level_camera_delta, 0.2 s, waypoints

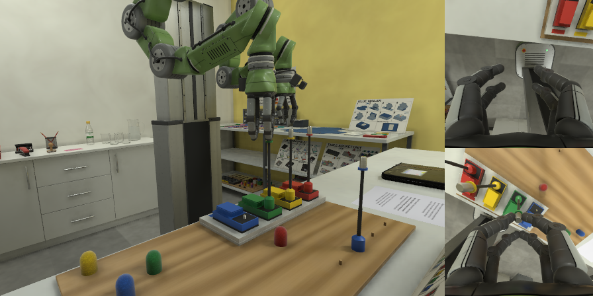R 93 73 619, 0 100 0, -29 0 -96, 8, tips 19 -12 146, 18 12 146, -18 6 147, -18 -5 147. L 225 64 969, 0 100 0, -72 0 -70, 49, tips 18 33 147, 18 -32 147, -18 -32 147, -18 32 147. Base. Camera 1057, -1 17 99, 100 3 0

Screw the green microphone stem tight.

R502499503500522500492t500521489i500469482m500469480r500531479 L500500500500500500501t500500501i500500500m500500500r500500500 B500500500
